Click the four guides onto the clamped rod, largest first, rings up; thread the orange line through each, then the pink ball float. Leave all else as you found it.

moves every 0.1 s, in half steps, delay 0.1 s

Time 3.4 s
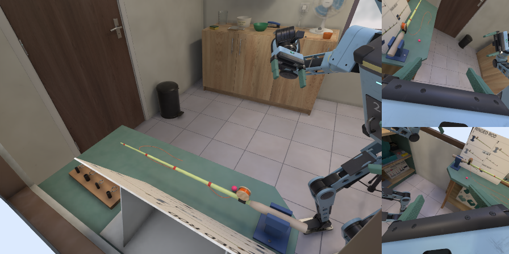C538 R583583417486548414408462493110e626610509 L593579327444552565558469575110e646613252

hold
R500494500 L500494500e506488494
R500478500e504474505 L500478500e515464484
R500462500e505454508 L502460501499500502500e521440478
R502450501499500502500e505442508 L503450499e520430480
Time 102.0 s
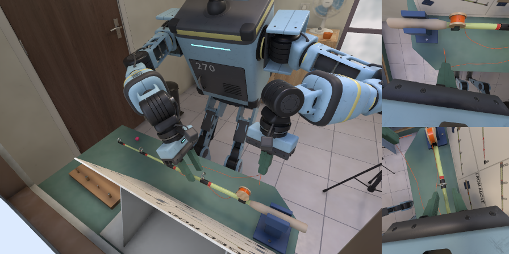C538 R495613339539588475446500416032e449567426 L542613340492599485430505571000e621567363

L485496490487536499500e503492499
L480496494486536500500
L478494493486536500500
R500502500 L477496495487536499500
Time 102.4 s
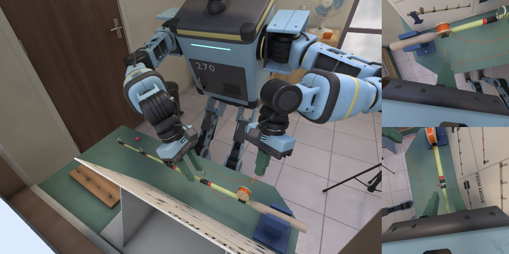C538 R495613339539588475446500416032e449567426 L538612338487597478452513587000e621566363

L477496495486536500500
L476496496486536500500
L476496496486536500500
L476496496486536500500
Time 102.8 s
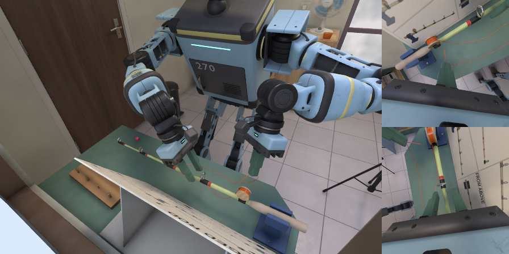C538 R495613339539588475446500416032e449567426 L534611337481594473473521594000e620567363

L477496495486534500500
L476496496488534500500
L476496496488536500500
L476496496486536500500
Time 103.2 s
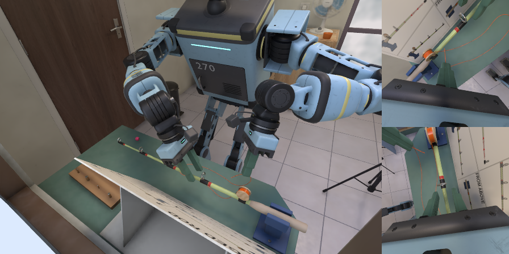C538 R495613339539588475446500416032e449567426 L528611336473591470502532595000e620567362

L477496495486536500500
L476496496486536500500
L476494496486534500500
L476496496486534500500
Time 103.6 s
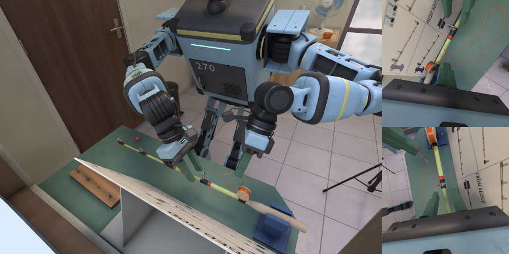C538 R495613339539588475446500416032e449567426 L523610335464588469527542587000e619568362

L474498495487534501500
L472506489490528501500e487502494
L468514484493520500500e480502490
L470520480496512500500
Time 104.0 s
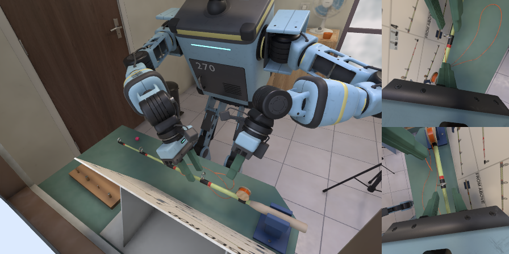C538 R495613339539588475446500416032e449567426 L517610333457585470545549575000e618568362

L476520482
L486514489
hold
hold
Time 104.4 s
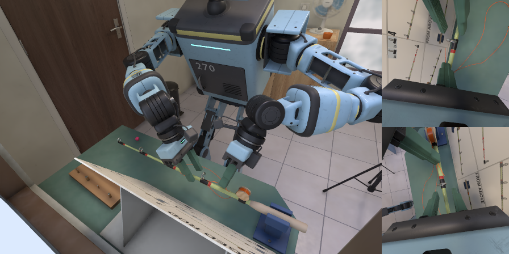C538 R495613339539588475446500416032e449567426 L513614330456585471548550573000e613570360

hold
hold
L497500515
L497500527
L499500521
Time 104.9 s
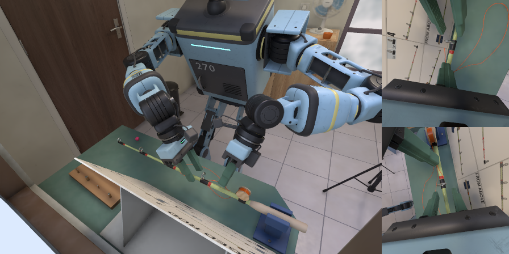C538 R495613339539588475446500416032e449567426 L513614332456585471547550573000e613570360

L497500508
L490502505
L481502507
L477502506
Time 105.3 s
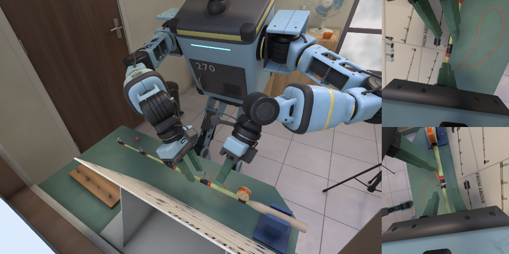C538 R495613339539588475446500416032e449567426 L511614335456585471547550573000e612570359

L475500505
L477498506
L478498507
L485500505
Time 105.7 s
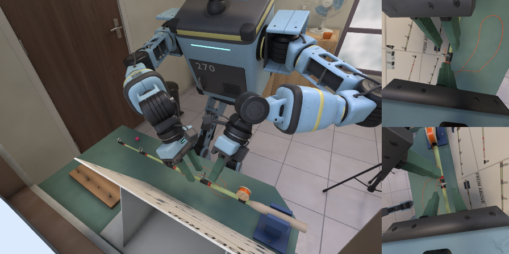C538 R495613339539588475446500416032e449567426 L506614336456585471547550573000e608572358

hold
hold
hold
hold
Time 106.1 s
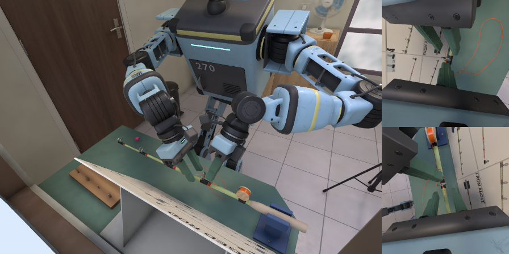C538 R495613339539588475446500416032e449567426 L505614337456585471547550573000e606572357

hold
R505498496
R510494492500502500468
R510496495
R504498498
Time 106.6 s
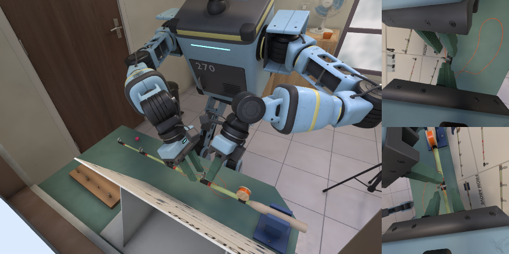C538 R496612338539588474445500416020e450566426 L505614337456585471547550573000e606572357

hold
L500500500500500500513
hold
hold
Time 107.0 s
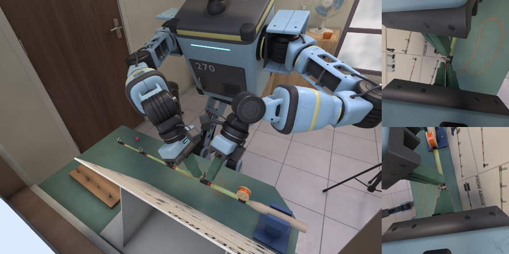C538 R496612338539588474445500416000e451566425 L505614337456585471547550573012e606572357

hold
hold
hold
hold
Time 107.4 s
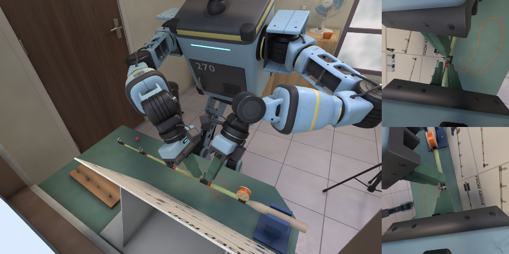C538 R496612338539588474445500416000e451566425 L505614337456585471547550573013e606572357

hold
hold
hold
hold
